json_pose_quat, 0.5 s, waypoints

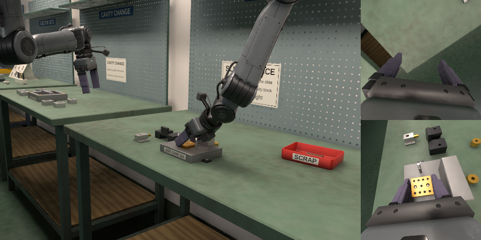R 207 -275 48, 48 60 -64, 78 -62 0, 54. L 426 164 179, 11 -13 -98, -99 -6 -10, 94. Base. Camera -834 -458 336, 96 19 -20, 20 -98 2
{"right": {"position": [0.207, -0.275, 0.048], "rotation": [0.185, -0.814, -0.395, -0.384], "gripper": 0.054}, "left": {"position": [0.426, 0.164, 0.179], "rotation": [0.012, 0.723, -0.686, 0.086], "gripper": 0.094}, "base": [0.000, 0.000, 0.000]}

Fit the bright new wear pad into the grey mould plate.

{"right": {"rotation": [0.185, -0.817, -0.390, -0.383], "gripper": 0.066}, "left": {"position": [0.426, 0.164, 0.180]}, "base": [0.001, 0.000, 0.001]}
